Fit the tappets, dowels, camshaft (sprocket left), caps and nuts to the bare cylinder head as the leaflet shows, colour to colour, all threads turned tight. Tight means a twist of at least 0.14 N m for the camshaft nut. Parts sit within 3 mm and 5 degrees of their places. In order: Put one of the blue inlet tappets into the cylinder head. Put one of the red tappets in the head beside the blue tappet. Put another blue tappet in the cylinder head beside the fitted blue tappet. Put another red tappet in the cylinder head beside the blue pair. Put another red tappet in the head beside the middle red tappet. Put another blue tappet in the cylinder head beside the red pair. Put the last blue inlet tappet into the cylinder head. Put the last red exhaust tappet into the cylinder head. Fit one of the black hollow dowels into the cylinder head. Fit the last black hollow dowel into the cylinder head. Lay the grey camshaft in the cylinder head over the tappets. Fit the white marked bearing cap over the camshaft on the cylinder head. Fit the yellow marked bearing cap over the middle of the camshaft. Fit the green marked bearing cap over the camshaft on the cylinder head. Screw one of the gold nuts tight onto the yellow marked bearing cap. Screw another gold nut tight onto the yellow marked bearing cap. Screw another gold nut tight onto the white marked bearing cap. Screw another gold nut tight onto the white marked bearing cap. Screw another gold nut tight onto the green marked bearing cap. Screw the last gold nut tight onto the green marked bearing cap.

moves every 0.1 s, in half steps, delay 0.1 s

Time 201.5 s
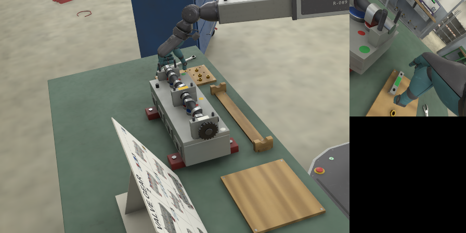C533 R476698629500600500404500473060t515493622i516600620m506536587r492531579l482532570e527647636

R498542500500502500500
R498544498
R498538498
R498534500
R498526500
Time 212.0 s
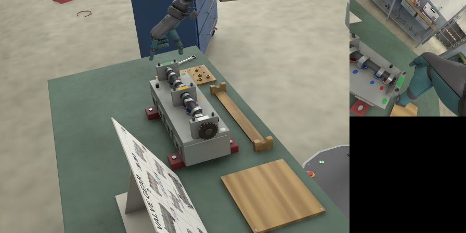C533 R476667599500600500404500470061t516492622i515601619m506536587r491531578l482532570e526617611

R527500511 B515501500
R525500509 B514501500
R525498509 B513501500
R521500511 B512500500
R519500508 B511500500
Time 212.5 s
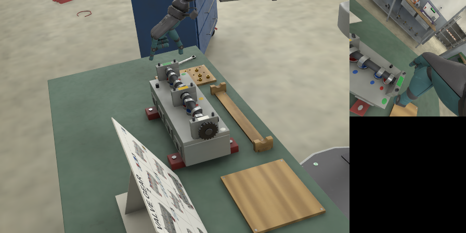C533 R476667599500600500405500470061t516492622i515601619m506536587r491531578l482532570e526617610

R515500506 B509501501
R514500504 B507501501
R510500503 B506500500
R506500503
B501500500
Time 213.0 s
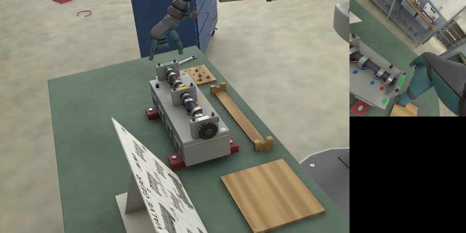C533 R475667599500600500405500470061t516492622i515601619m506536587r491531578l482532570e526617610

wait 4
Ri500501500
Rt499499500i500502500
Rt499498500i500502499
hold
hold
Ri500501500
hold
hold
R505494511t500502500i500497501
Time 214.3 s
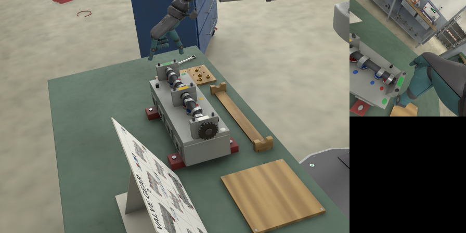C533 R476667599500600500405500470064t515490622i515603619m506536587r491531578l482532570e526617610

R513490524500498500500t500506500i500494502
R525492545500494500500t500509500i500491503
R536494565500492500500t500511500i500490503
R545496578500490500500t500509498i499490498
R550500587500490498500t500511491i499490491
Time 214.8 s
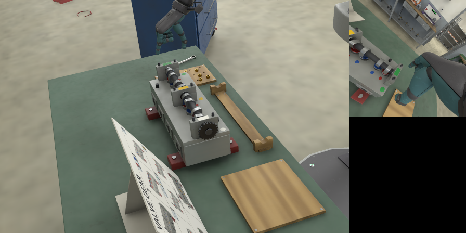C533 R481665608500600500406499467051t515499622i516594621m506536587r491531578l482532570e531615618

R552510589500488498500t500510487i500490486
R548524586500488498500t501509488i502490486
R543546578500490498500t501509491i502490491
R538566567500490498500t502509494i502490496
R528584552502488498500t501510496i501490499
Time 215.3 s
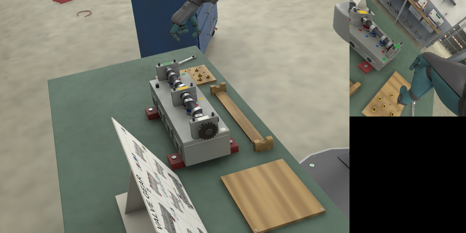C533 R495670632500600499410499457027t516515608i516578606m506536587r491531578l482532570e542620640

R521596539502488500500t501510498i500495500
R517598528500490500500t500504499i500495500
R515598526500490498500t500502500
R511588524502490498500t500501500
R510572519502492500500t500502500
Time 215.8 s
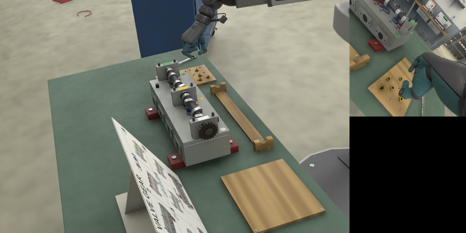C533 R501696643500600499415499447011t517526604i517568606m506536587r491531578l482532570e545641651

R507552511t500500499i500497499
R503534504500498498500t500505498i501493497m501499497r500499497l501500498
R500516502t500500499i500499500m501500500r500500499l500500501
Rt501501500i500502500
Rm500501502
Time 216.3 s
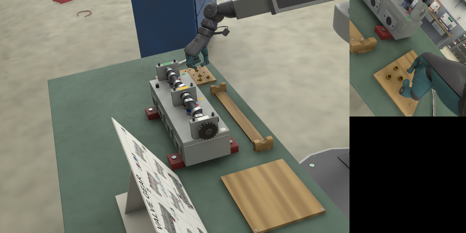C533 R503709646500600500417500444005t517529603i518563604m507535585r491531577l482532569e545652655

R500500498t500500501
hold
hold
R499516496
R501530494502500502500
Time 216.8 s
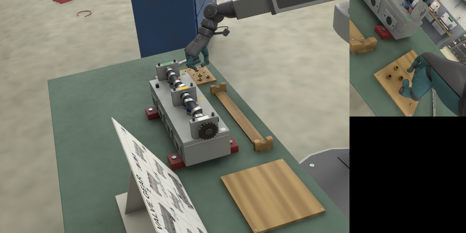C533 R503709646500600500417500444008t517529604i518567605m507536587r491532578l482532570e546652654

R500530496
R498524498
R498522498
R498520498
R498512500
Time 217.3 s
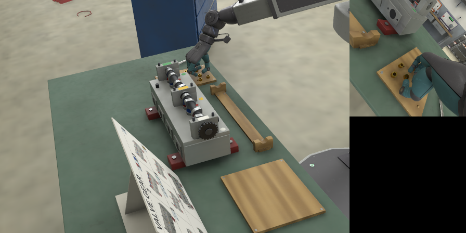C533 R503716645500600500417500444008t517529604i518567605m507536587r491532578l482532570e546658654

R500504500
Ri499500501
hold
Rt500502500
Rt500505500i500496500
hold
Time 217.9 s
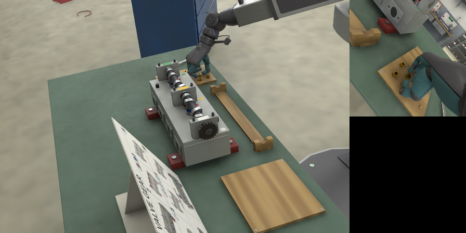C533 R503717645499600500417500444008t517529604i518567605m507536587r491532578l482532570e546659654

Ri500496500
Rt500502500i500496500
Ri500496500
Rt500502500i500496500
Rt500503500i500498500
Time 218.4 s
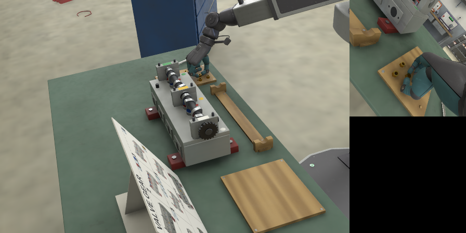C533 R503717645499600500417500444000t517534604i518561604m507536587r491532578l482532570e546659654

Rt500500498i500499499m500500499l501500500
Rt501502497i501496498m500498496r500499496l501500497
R498500500t501503497l502499496
R498492500t501504498i501495498m500498496r500499496
R498482498t500504499m500498496r500499496l502500496
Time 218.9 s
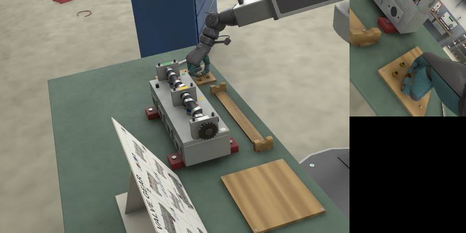C533 R504718645499600500417500444000t518535603i519559604m507535584r491531576l482532568e546659654

R498476498500498500500m500498496r500499496l501499496
R498472498500494500500t500504498m500499496r500499496
R496464487500486500500m500499496r500499496l501499496
R493456475500478500500m500499496r500499496l501500496
R490448465498470498500m500499496r500499496
